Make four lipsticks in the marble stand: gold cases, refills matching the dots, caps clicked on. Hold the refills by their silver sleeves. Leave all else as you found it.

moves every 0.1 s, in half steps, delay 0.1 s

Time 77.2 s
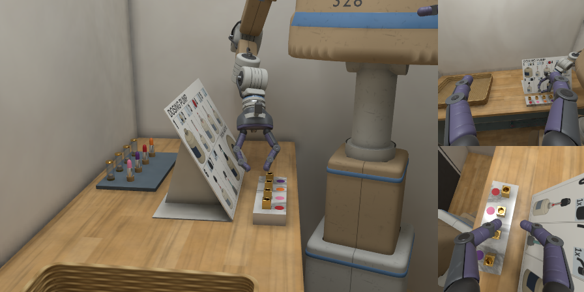C518 R519598515504580440400500493030t500476646i500523646e516531616 L591507455402515515515503599126t500575646i500426647e709514466

R450438426479478497500
R452426434478480494500
R454418447479480493500
R453410460481482494500
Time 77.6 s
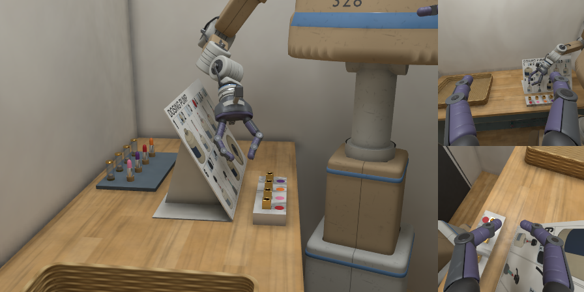C518 R508584499516570430402500478030t500476646i500523646e494530605 L591507455402515515515503599126t500575646i500426647e709514466

R452406471482486495500
R450402483484488496500
R448404494489490496500
R438408504494494499500
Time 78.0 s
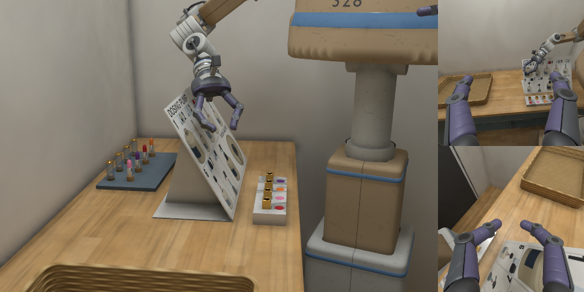C518 R498564494526561425405500468030t500476646i500523646e479518602 L591507455402515515515503599126t500575646i500426647e709514466

R430416511500496500500
R420430520507498504500
R412444526513500505500
R405462534517502507500
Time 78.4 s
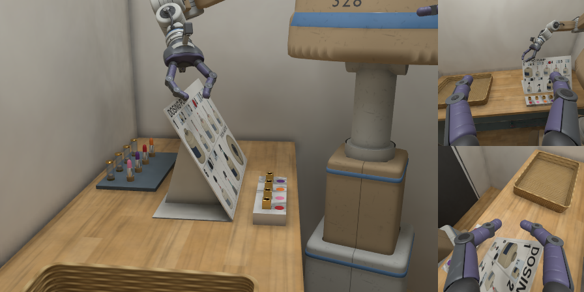C518 R482548497527563427406500465030t500476646i500523646e471503602 L591507455402515515515503599126t500575646i500426647e709514466

R401478541519504506500
R402492548519508506500
R405504555518510508500
R410518562515512506500
